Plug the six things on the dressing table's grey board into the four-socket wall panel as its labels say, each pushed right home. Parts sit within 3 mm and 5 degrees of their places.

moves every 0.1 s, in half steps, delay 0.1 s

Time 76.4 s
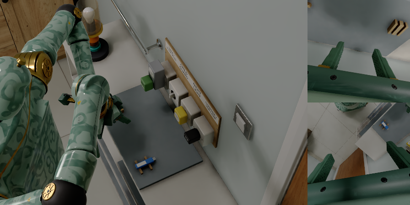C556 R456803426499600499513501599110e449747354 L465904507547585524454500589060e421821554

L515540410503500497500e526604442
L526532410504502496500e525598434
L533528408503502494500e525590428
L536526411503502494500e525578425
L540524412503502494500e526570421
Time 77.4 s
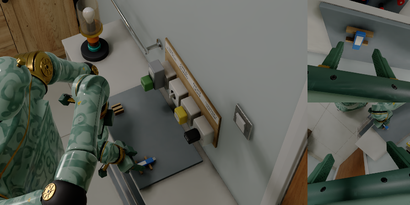C556 R457803426499600499513501599110e449747354 L480919471553581527455500589060e432855523

hold
hold
L510514504500500500486
L522530509
L525536512
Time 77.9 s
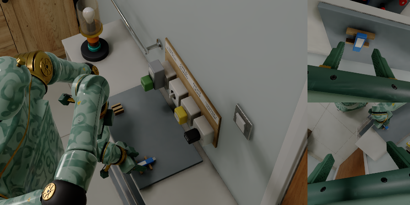C556 R456803426499600499513501599110e449747354 L482922472553581527455500589046e433855523

L522532512
L512520508
hold
hold
hold
L500498500500500500460
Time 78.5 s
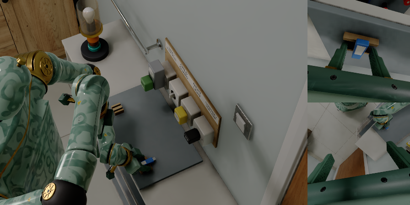C556 R456803426499600499513501599110e449747354 L485927473553581527455500589046e434855522

L500498500500500500460
L500500500501500499466
hold
L499500499
hold
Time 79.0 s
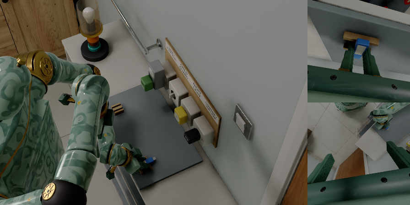C556 R456803426499600499513501599110e449747354 L485927473553580527455500589019e434855522

hold
L499478499e506492508
L501454499e508486515
L517430496e512484514
L532414492e517486508
L548408487500500500500e525486499
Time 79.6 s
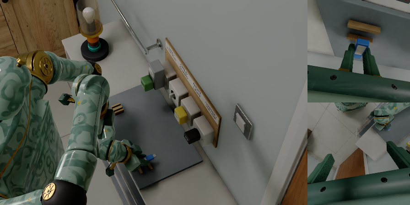C556 R456803426499600499513501599110e449747354 L487916472553580527455500589019e437852524

L556410483e534486490
L560412482e537486483
L560414482e539486481
L558428488
L552448496
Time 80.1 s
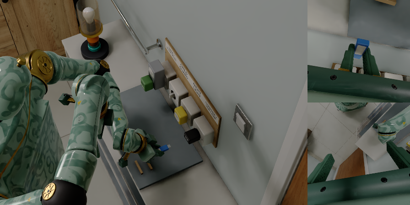C556 R457803426499600499513501599110e449747354 L502893468553581526455500589019e446848520

L544468505
L536484511
L522494509
hold
hold
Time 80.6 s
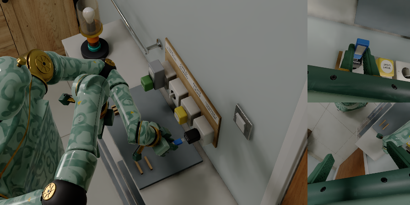C556 R457803426499600499513501599110e449747354 L512887470553581527455500589019e450846520

hold
L506500503
L513502507499502499500
L514500508
L512500508
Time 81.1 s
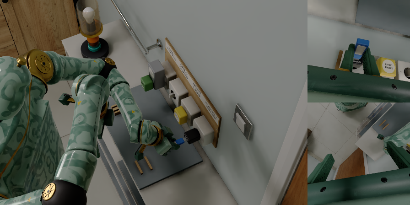C556 R457803426499600499513501599110e449747354 L514887471554580526456501590019e450845521

L507498504
hold
hold
L512500505501500499500
L519500512
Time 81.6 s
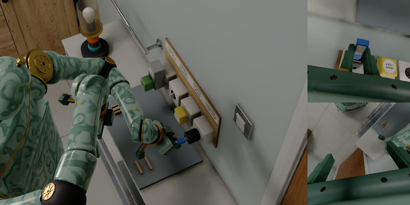C556 R456803426499600500513501599110e449747354 L514887471553581526456501590019e450845521

L523498513
L529498516
hold
L526500516
hold
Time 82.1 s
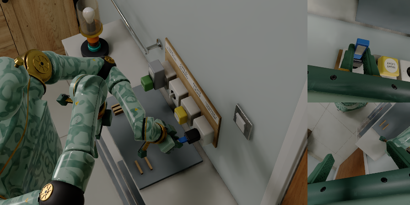C556 R456803426500600500513500599110e448747354 L516887472553581525456501590019e451844521

hold
L513502509
L509502505
L501502501
L497500500
L496500499
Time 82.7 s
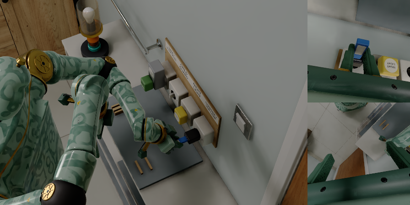C556 R457803426499600499513501599110e449747354 L516887472554580526456501590019e450845521

hold
hold
L496500499500500500519
hold
hold
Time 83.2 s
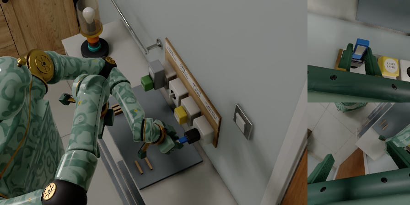C556 R457803426499600499513501599110e449747354 L515887472554580526456501590038e450845521

hold
hold
hold
L491486495e504494501
L478470488
L460456482
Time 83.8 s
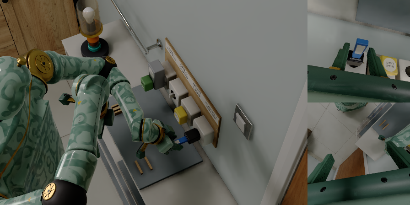C556 R457803426499600499513501599110e449747354 L513884471554580526456501590038e450844521

L445450474
L436450469
L436454469e495526473
L448466474
L465478482
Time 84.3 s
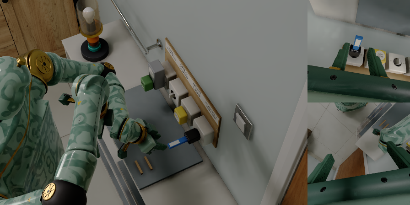C556 R456803426499600499513501599110e449747354 L498872463554580525456501590038e449850516

L481488491
hold
hold
hold
hold
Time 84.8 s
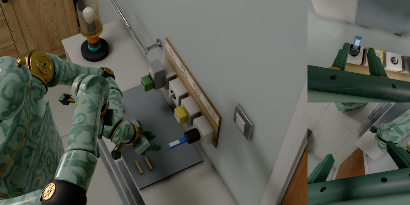C556 R457803426499600499513501599110e449747354 L496871462554580526456501590038e448851514

hold
hold
hold
hold
hold
